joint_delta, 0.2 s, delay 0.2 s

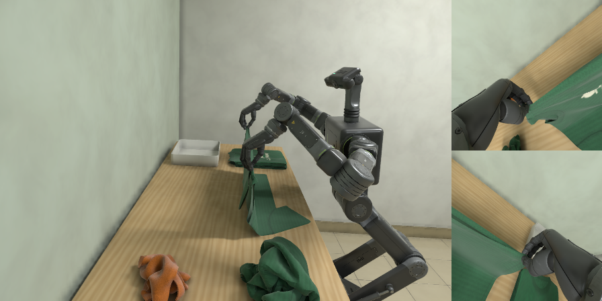R joints 121 70 -90 116 -98 82 -133, 462 -303 277, 0 0 -100, 100 0 0, 0, tips 16 46 121, 20 61 125, 5 59 124, -12 54 122, -28 56 109. L joints 93 69 -57 117 77 -93 43, 454 315 277, -1 0 -100, -100 0 1, 0, tips 11 -52 119, 21 -56 126, 2 -59 126, -12 -50 122, -28 -52 109. Torso joints 240. Base. Camera 515 1469 678, 3 -96 -29, -100 -5 5

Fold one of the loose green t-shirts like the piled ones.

Rt505527484i500479491m500491496r500501500l500501500 Lt508478487i498522490m502512494r500500500l500500500 B500500500
